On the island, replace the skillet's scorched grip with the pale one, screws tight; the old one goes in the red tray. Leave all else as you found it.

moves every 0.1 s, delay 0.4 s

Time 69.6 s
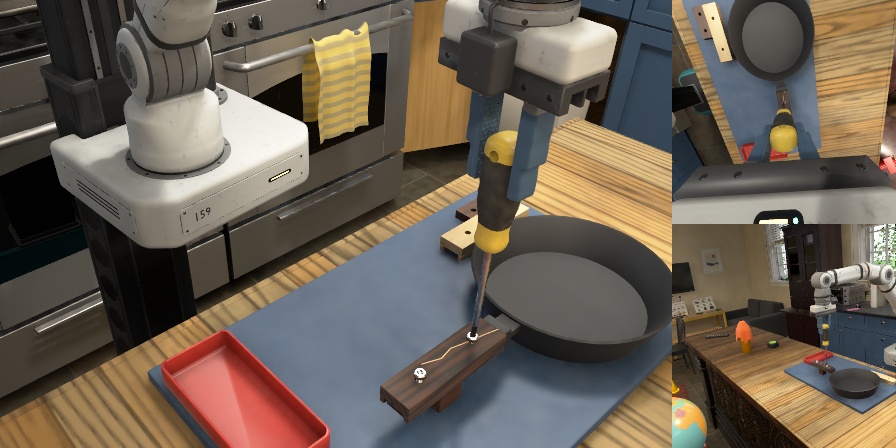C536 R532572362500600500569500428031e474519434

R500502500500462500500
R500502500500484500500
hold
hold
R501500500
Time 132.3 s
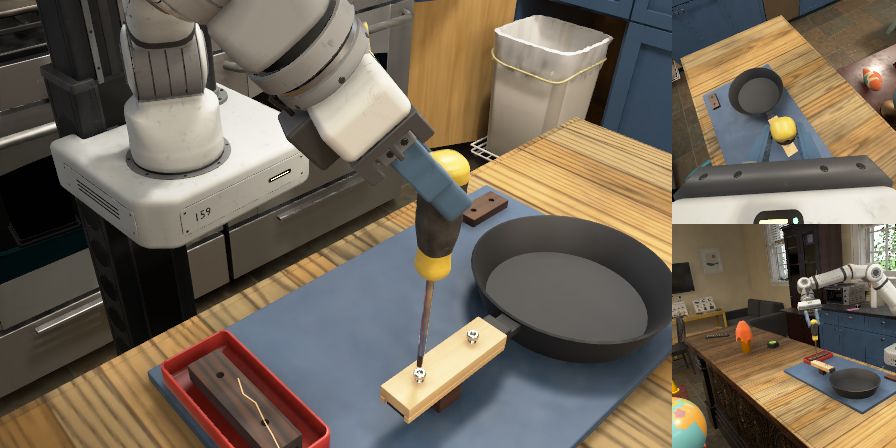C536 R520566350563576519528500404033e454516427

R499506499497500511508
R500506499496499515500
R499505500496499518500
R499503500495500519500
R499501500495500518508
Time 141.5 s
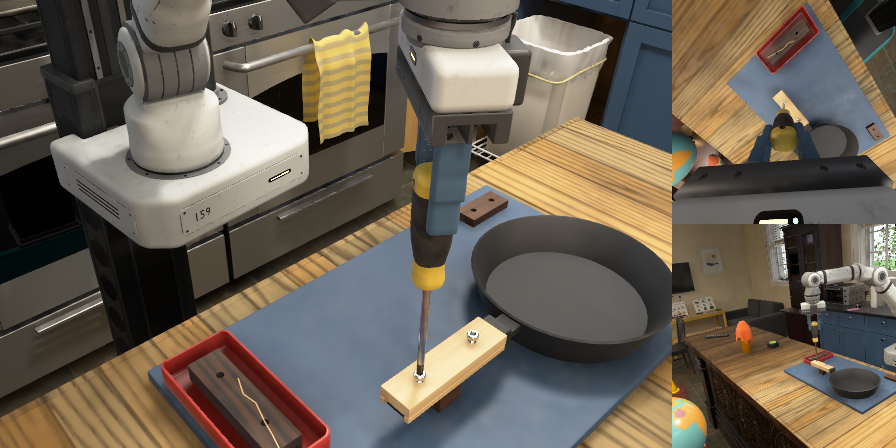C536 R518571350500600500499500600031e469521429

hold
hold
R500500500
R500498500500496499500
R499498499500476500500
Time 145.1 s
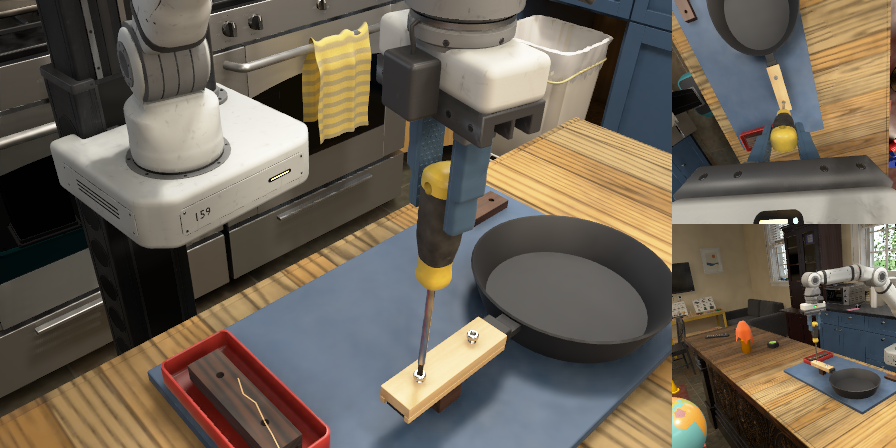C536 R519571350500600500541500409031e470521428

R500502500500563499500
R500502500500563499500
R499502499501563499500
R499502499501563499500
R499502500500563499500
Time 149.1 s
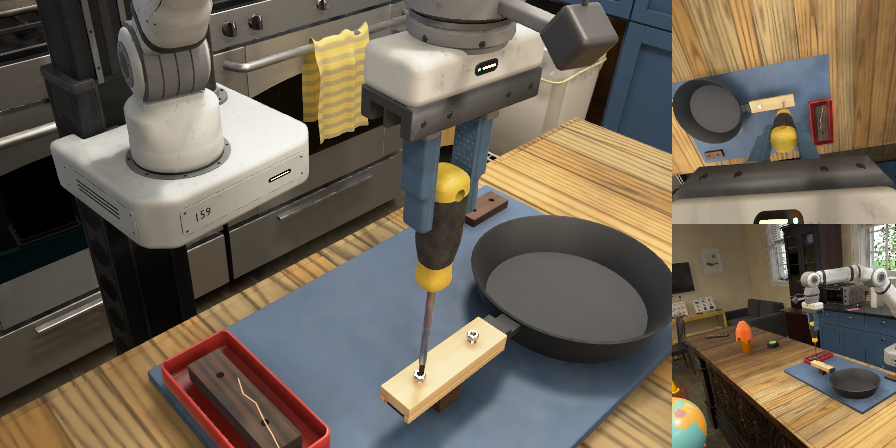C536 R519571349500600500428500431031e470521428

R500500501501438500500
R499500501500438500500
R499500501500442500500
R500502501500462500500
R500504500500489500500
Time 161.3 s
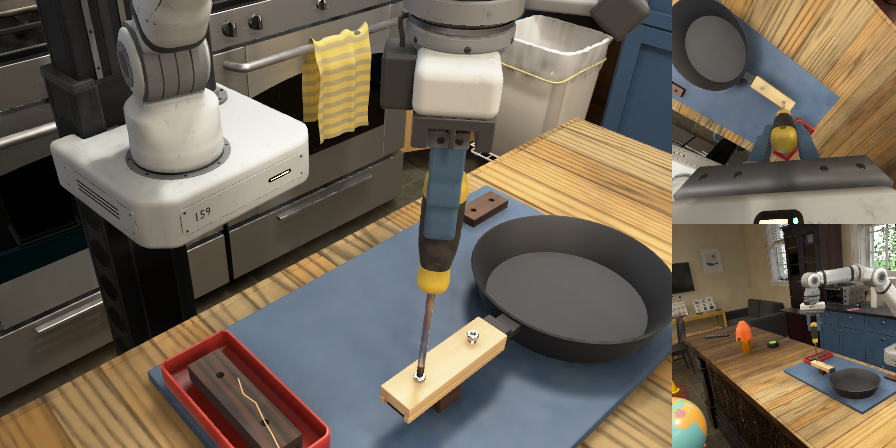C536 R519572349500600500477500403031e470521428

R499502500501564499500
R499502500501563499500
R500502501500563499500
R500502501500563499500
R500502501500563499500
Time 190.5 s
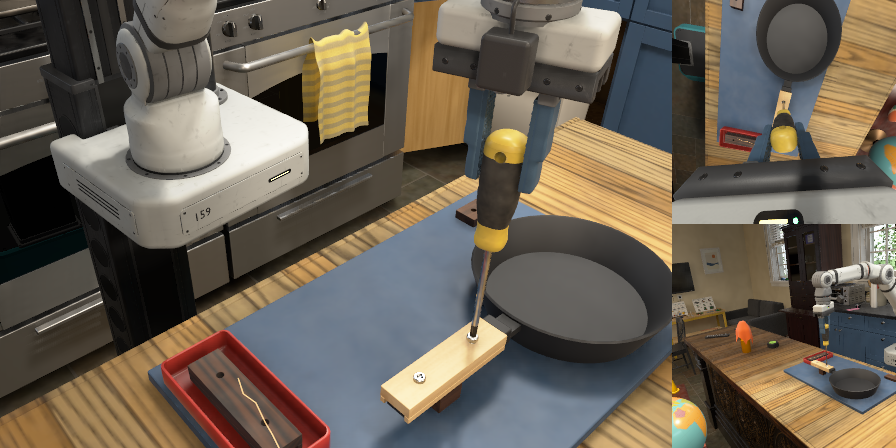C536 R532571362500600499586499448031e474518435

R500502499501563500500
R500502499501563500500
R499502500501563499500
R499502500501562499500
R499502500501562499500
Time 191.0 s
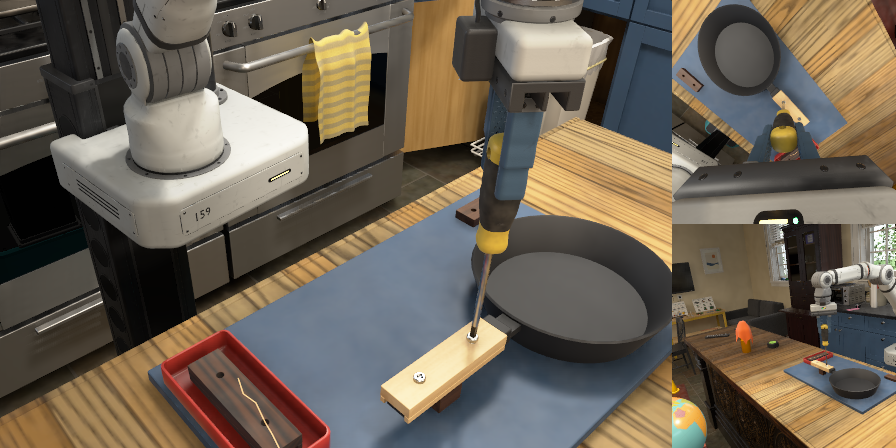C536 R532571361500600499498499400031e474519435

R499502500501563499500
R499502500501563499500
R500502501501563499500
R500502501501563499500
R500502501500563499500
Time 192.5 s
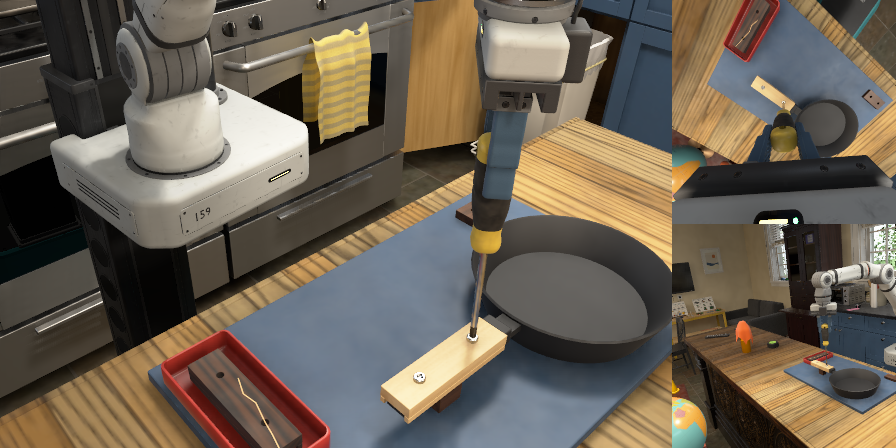C536 R531571362500600500521500598031e473518435

hold
R500500500
R500498500501496500500
R500498500500476500500
R499498500500453500500
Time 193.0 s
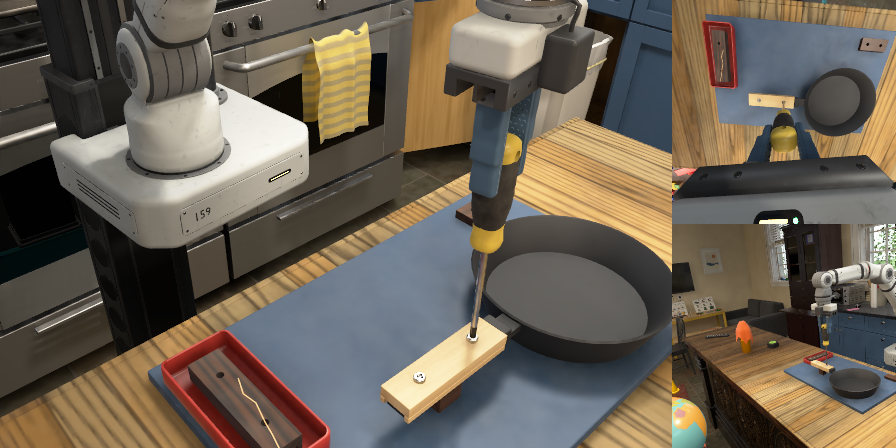C536 R531571362500600500562500579031e474518435

R499498499500440500500
R500499498500438500500
R500500499500438500500
R500499500500438501500
R500499500500438500500
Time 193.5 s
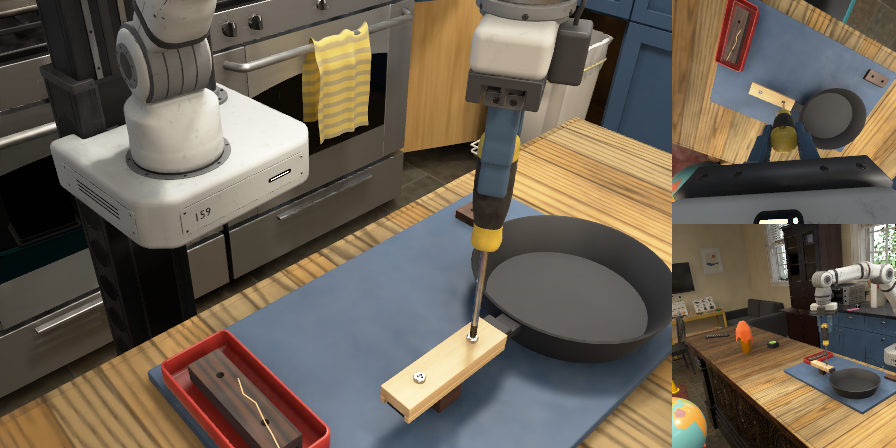C536 R531571362500600500522500598031e474518435

R501500499501438500500
R501500499501438500500
R501500499500438501500
R501500500500438500500
R501500500500438500500
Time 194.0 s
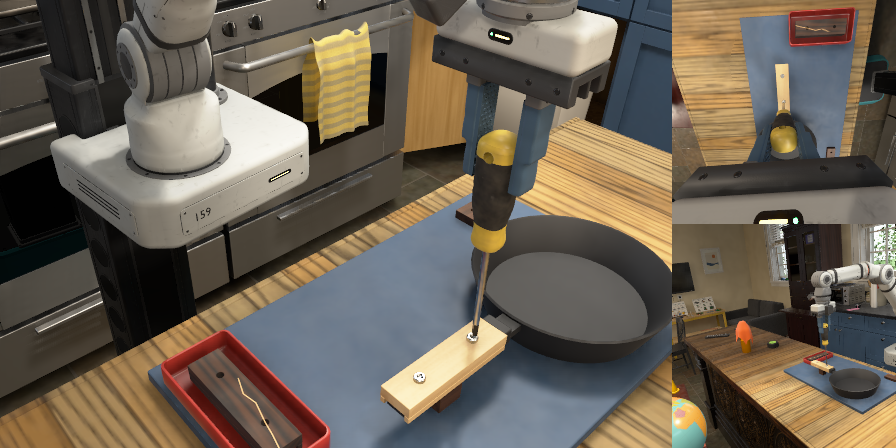C536 R531571362500600500422500563031e474518435

R501500500500438500500
R501500501500438500500
R501499501500438500500
R501499501500438500500
R501500501500438500500
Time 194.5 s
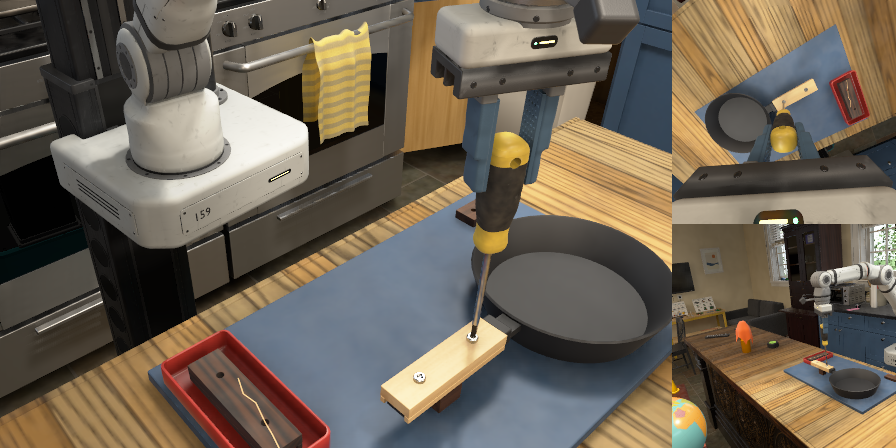C536 R531571361500600500409500458031e474519434

R501500502500438501500
R500500502500438501500
R500499502500438500500
R499499501501438500500
R499500501501442500500
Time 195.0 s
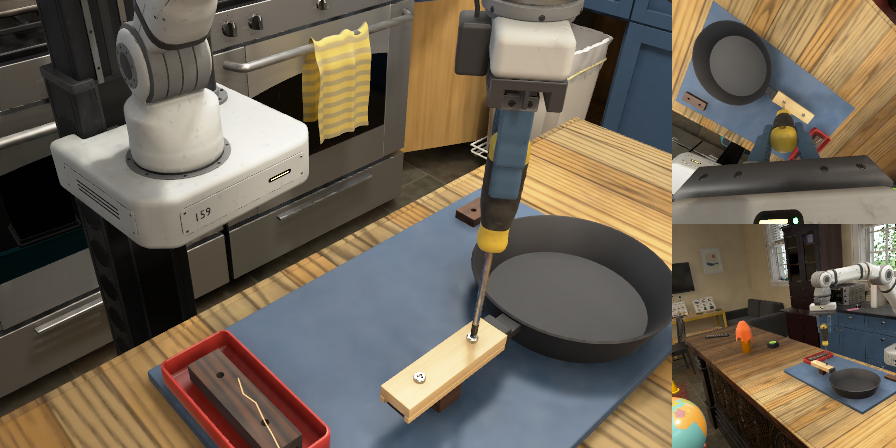C536 R532571361500600500497500400031e474519434

R500502501500462500500
R499503501500489500500
R500503500500522500500
R501503499501547500500
R501502499501560500500
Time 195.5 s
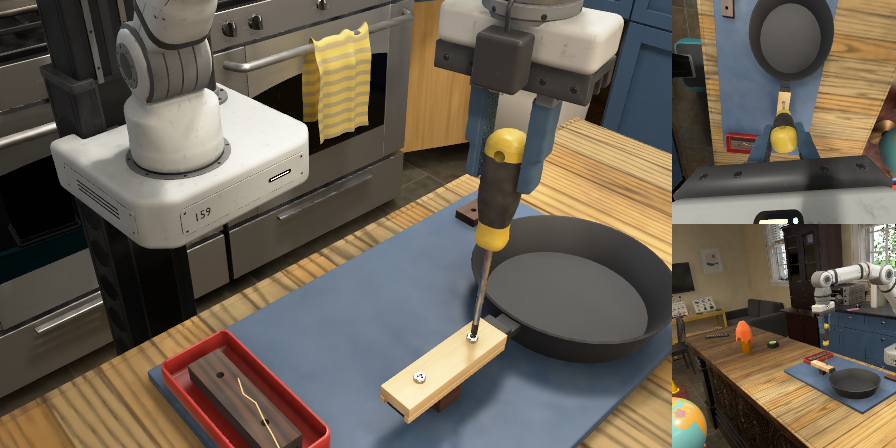C536 R532571362500600500586500448031e474519435

R500502500501563499500
R500502500501563499500
R500502499501563499500
R500502499501563499500
R499502500501563499500
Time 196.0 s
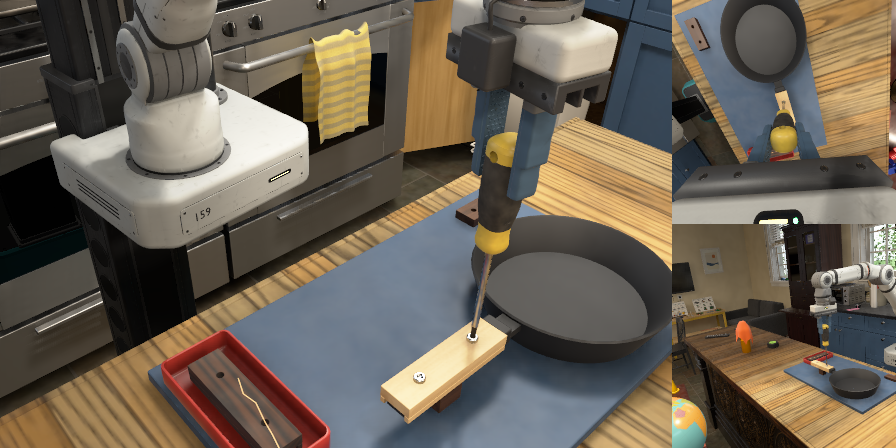C536 R532572362500600499541499409031e474519435

R499502500501563499500
R499502500501563499500
R500502500501563499500
R499502500501562499500
R500502501501562499500
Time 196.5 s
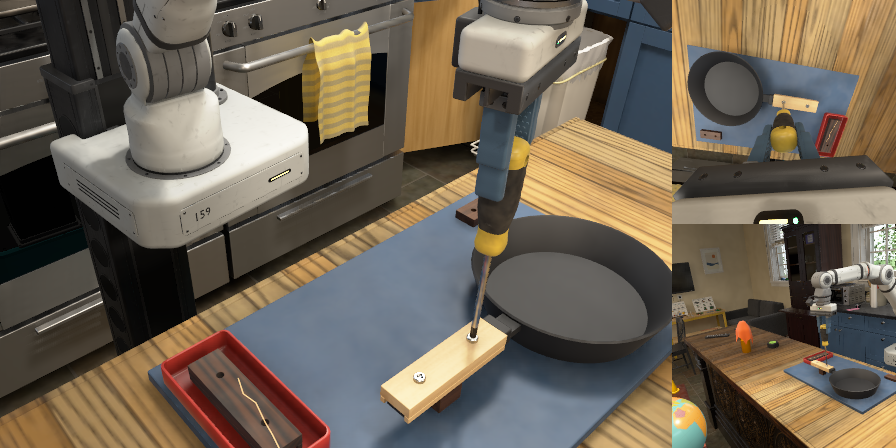C536 R532572361500600499436499423031e474519435

R499502501501563499500
R500502501500563499500
R500502501500563499500
R500502501500563499500
R500502501500563499500
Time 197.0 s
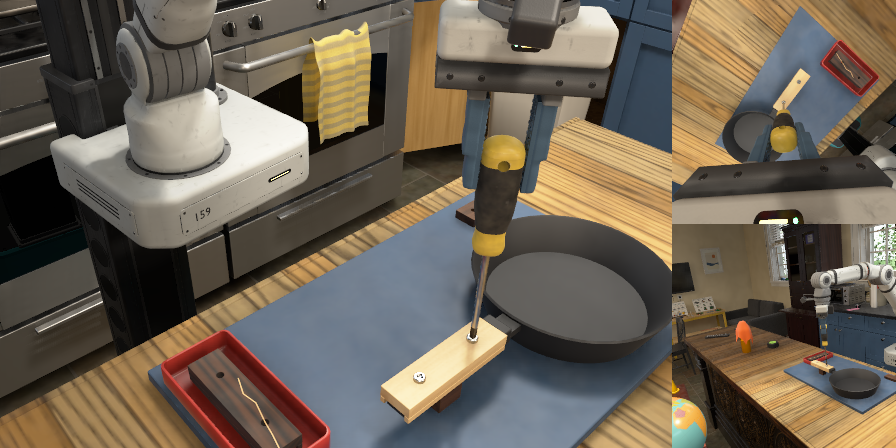C536 R531572361499600500403500522031e474519434

R500502501500563499500
R501502501500563499500
R501502501500563499500
R501502501500559499500
R501502500500538499500
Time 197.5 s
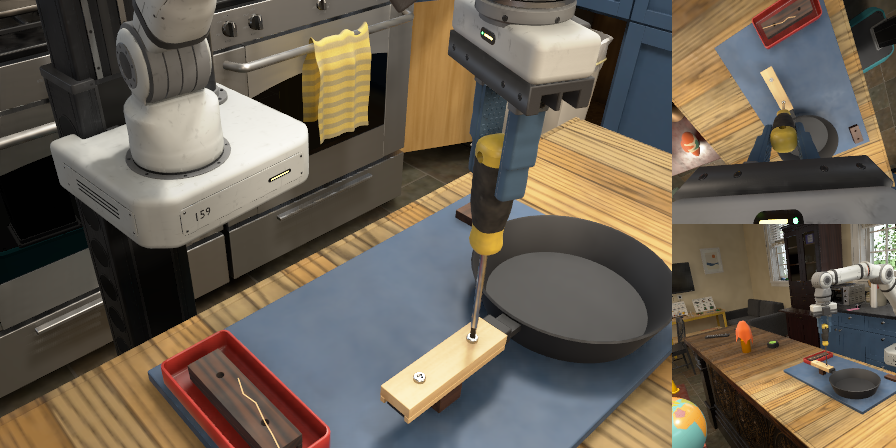C536 R531572362500600500477500597031e474518435

R501502500500515500500
hold
hold
R500500500
R500498500501497500500
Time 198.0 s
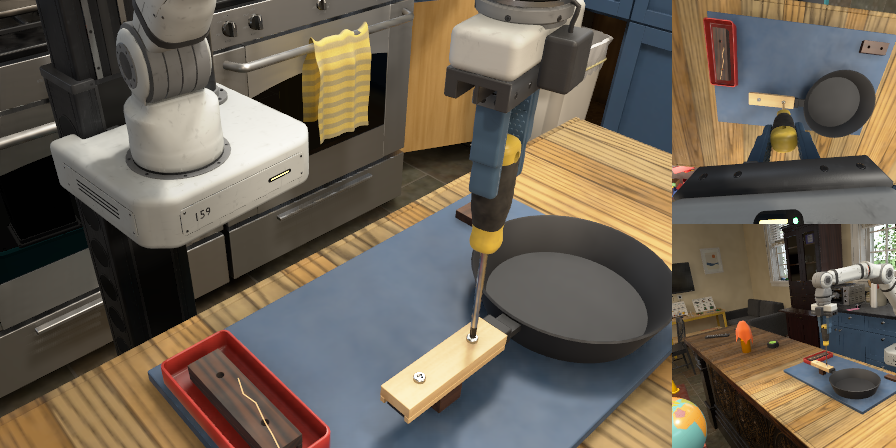C536 R531572362500600500561500580031e473518435

R500498499501476500500
R499498499500453500500
R499498500500440500500
R499499500500438500500
R500500499500438500500
R500500498500438500500
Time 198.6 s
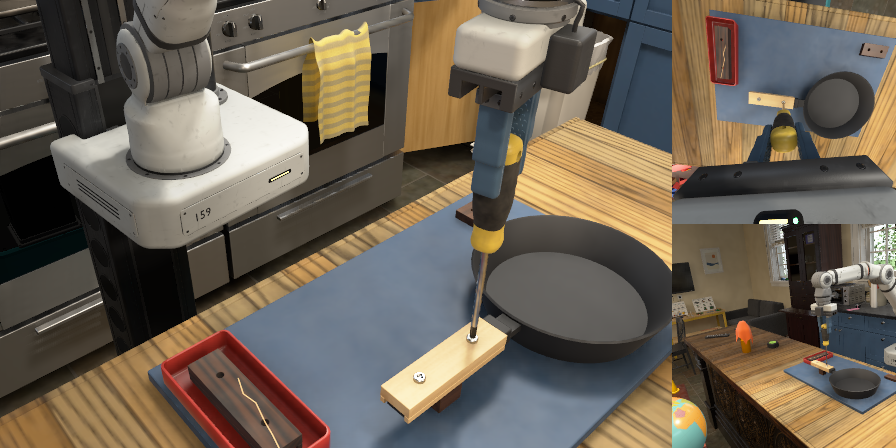C536 R531571362500600500550500586031e474519435

R501499499500438500500
R501499499500438500500
R501500500500438500500
R501500500500438500500
R501500500501438500500
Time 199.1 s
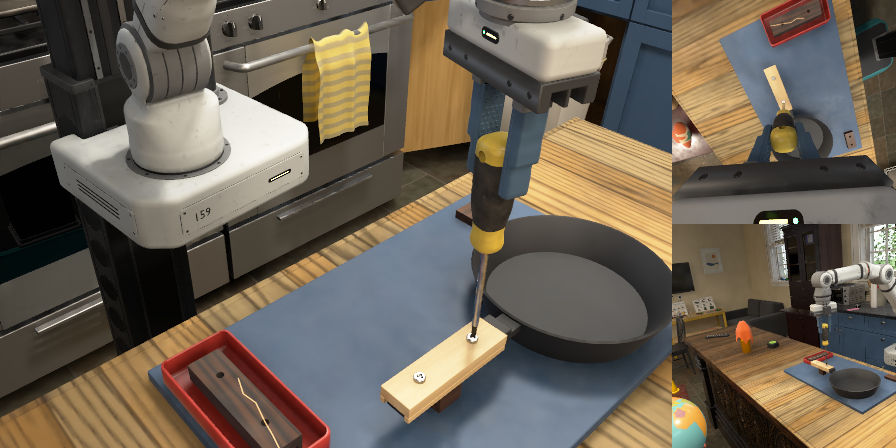C536 R531571362500600500447500585031e474519435

R501500500501438500500
R501500500500438500500
R502500501500438500500
R502500501500438500500
R501500501500438500500
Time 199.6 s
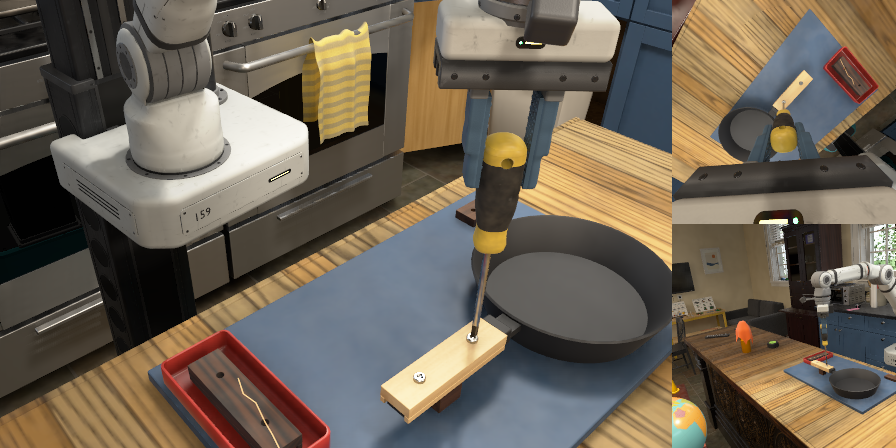C536 R531571361500600500400500490031e474519434

R500500501500438500500
R500500502500438500500
R500499502500438500500
R500499502500438501500
R500500501500438501500
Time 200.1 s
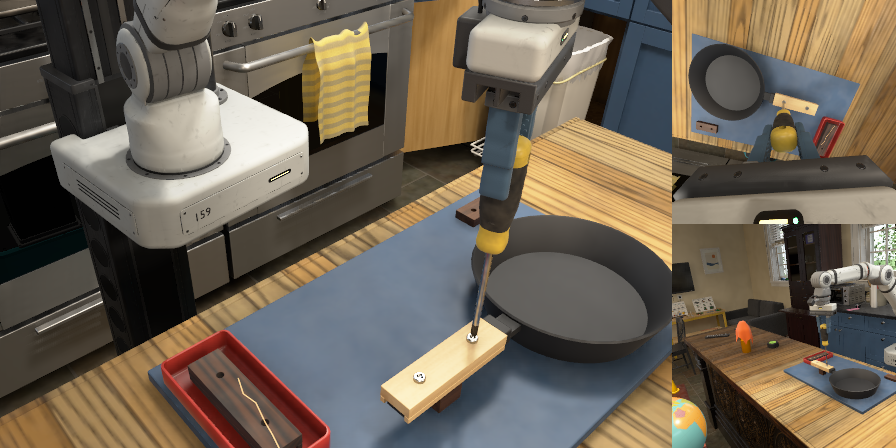C536 R532571361500600500465500406031e474519434

R500500501500442501500
R499502501501462500500
R499503501501489500500
R500503500501522500500
R501503499501548500500
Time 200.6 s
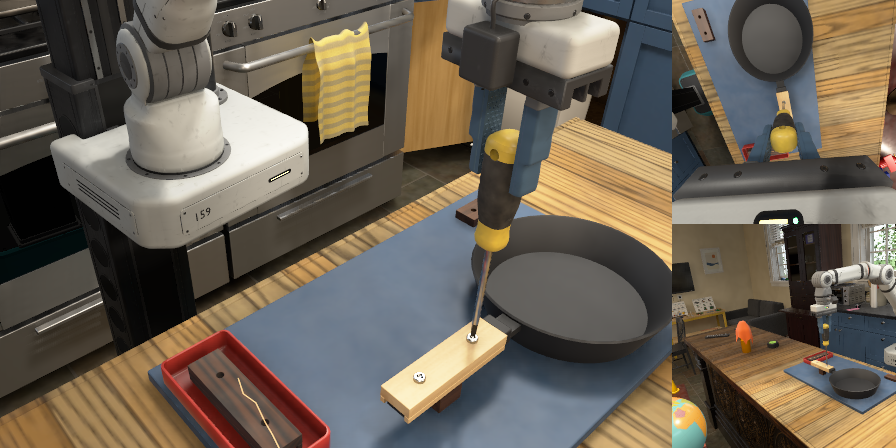C536 R532571362500600500568500427031e474519435

R501503499501560500500
R500502500500562499500
R500502500500563499500
R500502499501563499500
R500502499502563499500
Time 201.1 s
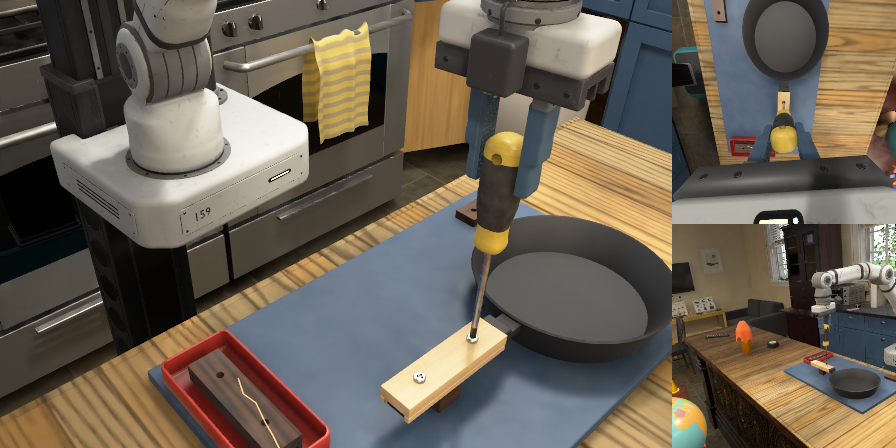C536 R532572362500600500568500427031e474519435

R499502499501563499500
R499502500501563499500
R499502500501563499500
R499502500501563499500
R499502501501563499500
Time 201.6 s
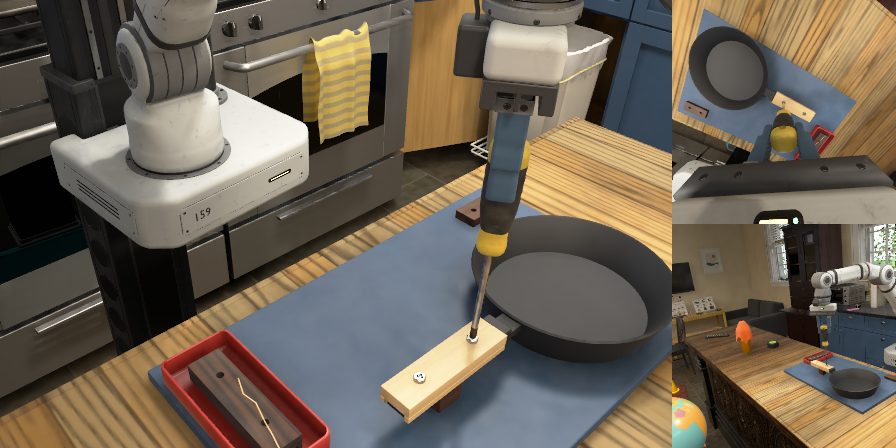C536 R532572361500600499466499406031e474519434

R500502501501563499500
R500502501501563499500
R500502501501563499500
R500502502501563499500
R500502502500563499500
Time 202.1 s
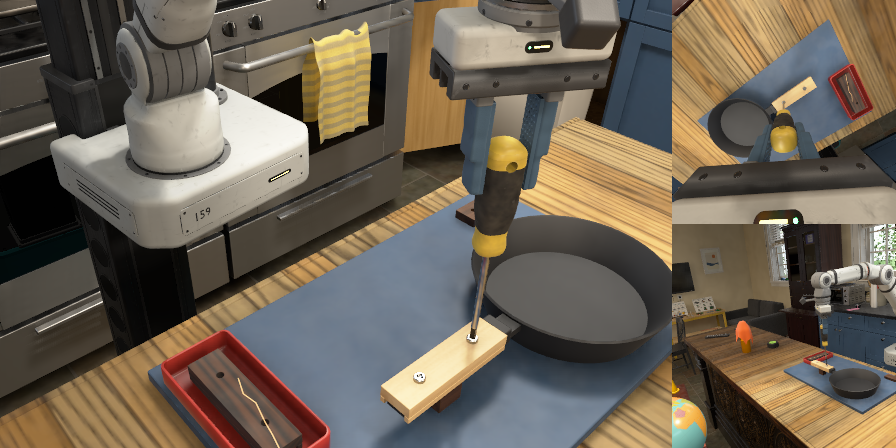C536 R531572361500600499401500489031e474519434

R500502502500563499500
R501502501500563499500
R501502501501563499500
R501502501500563499500
R501502501500559499500
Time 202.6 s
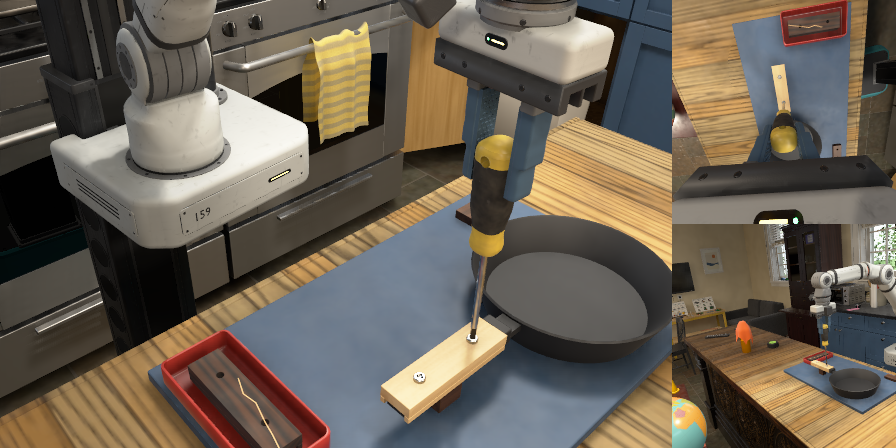C536 R531572362500600500446500584031e474518435

R501502501500539499500
hold
hold
hold
R500500500
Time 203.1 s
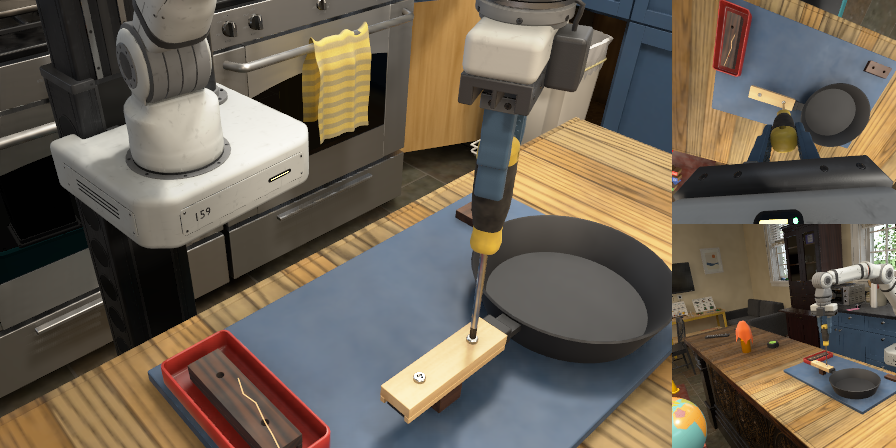C536 R531572362500600500550500587031e474518435

R500498500501497500500
R500498499501476500500
R500498499500453500500
R499499499500441500500
R500499500500438500500
R500499499500438500500
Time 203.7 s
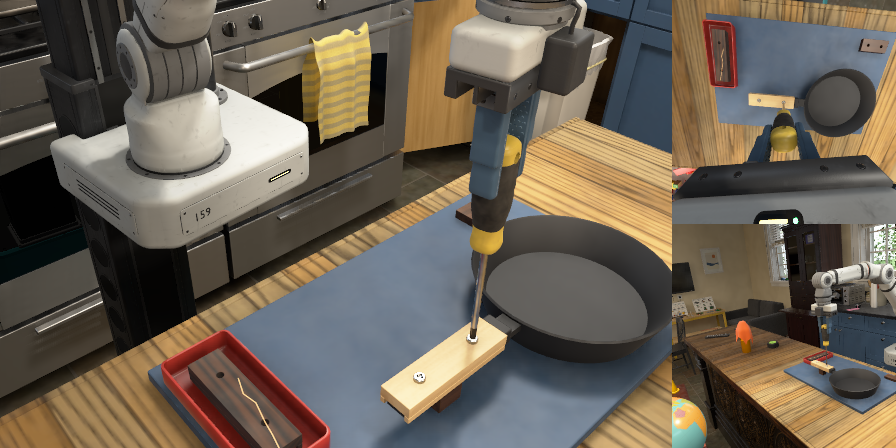C536 R531572362500600500560500580031e474518435

R500499499500438500500
R500500499501438500500
R500500499501438500500
R501500499500438500500
R501500500500438500500
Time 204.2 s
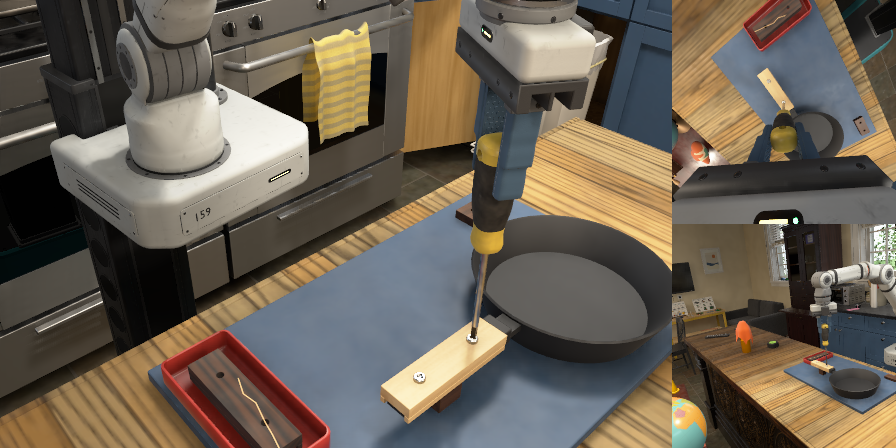C536 R531571362500600500467500594031e474518435

R502500501500438500500
R502500500500438500500
R501500500500438500500
R501500501501438500500
R501499501501438500500
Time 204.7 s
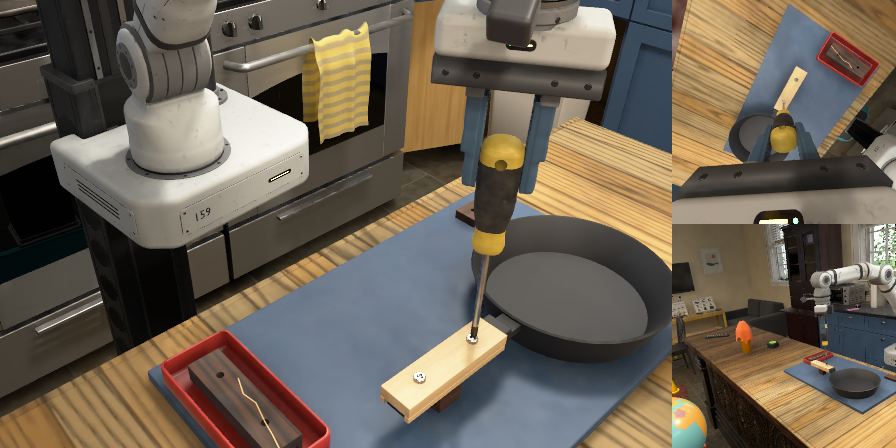C536 R531571361500600500401500513031e474519434

R501499501500438500500
R501500502500438500500
R500500502500438500500
R500500502500438501500
R500500501500438501500
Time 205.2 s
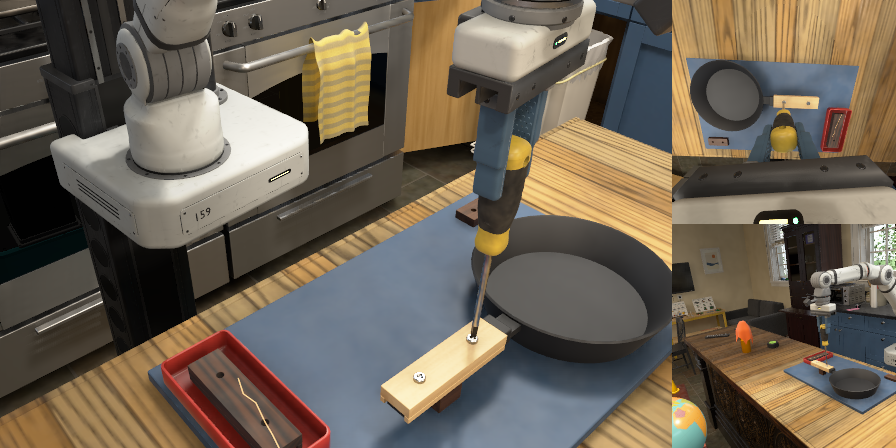C536 R532571361500600500445500417031e474519434

R499500501500438501500
R499500501501442501500
R499502501500462500500
R500504501500488500500
R500503501500520500500
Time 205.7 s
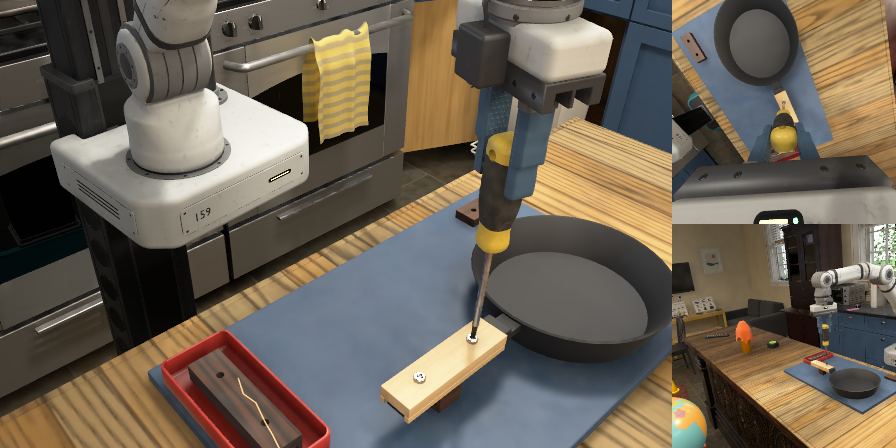C536 R532571362500600500550500413031e474519435

R500503499501544500500
R500503499501556500500
R500503499501559500500
R500503499501559500500
R500503499501559500500
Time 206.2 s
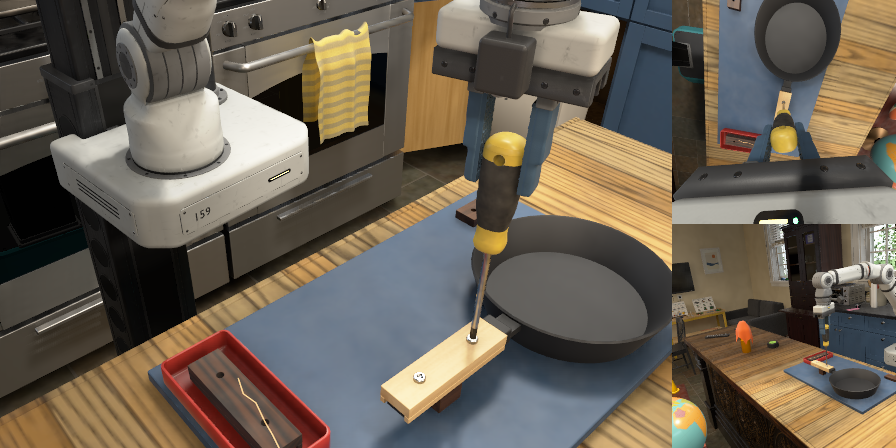C536 R532572362500600499582499443031e474518435

R499503500501559499500
R499503500501559499500
R499503500501559499500
R500503500502559500500
R500503500501559500500
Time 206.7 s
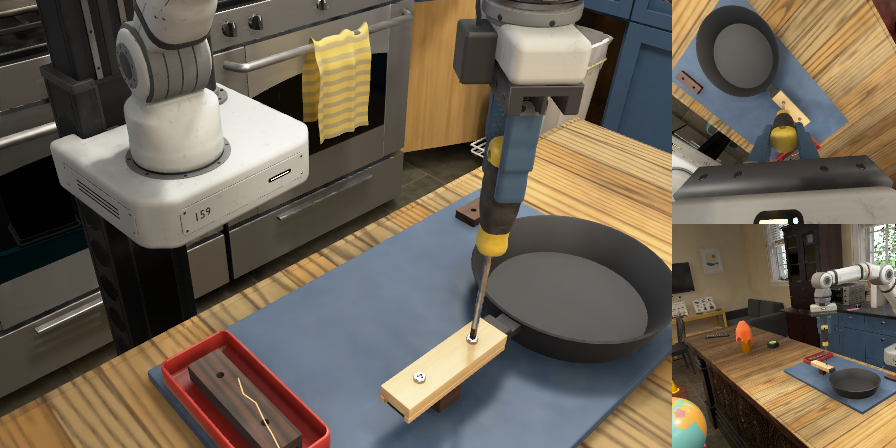C536 R532572361500600499496499400031e474519434

R499503500501559499500
R499503500501559499500
R499503501501555499500
R500503501501536500500
hold
